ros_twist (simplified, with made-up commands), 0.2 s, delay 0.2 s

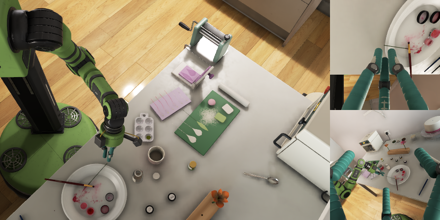R 433 -87 461, 21 97 -7, 98 -21 4, 102. L 293 363 70, 36 -15 -92, 92 22 32, 12. Camera 688 427 1215, -45 12 -89, 7 99 10

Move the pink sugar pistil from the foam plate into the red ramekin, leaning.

right_twist: {linear: {x: 0.000, y: 0.000, z: 0.000}, angular: {x: 0.00, y: 0.00, z: 0.00}}
right_gripper: {position: 0.102}
left_twist: {linear: {x: 0.017, y: -0.005, z: -0.044}, angular: {x: 0.00, y: 0.00, z: 0.00}}
left_gripper: {position: 0.011}
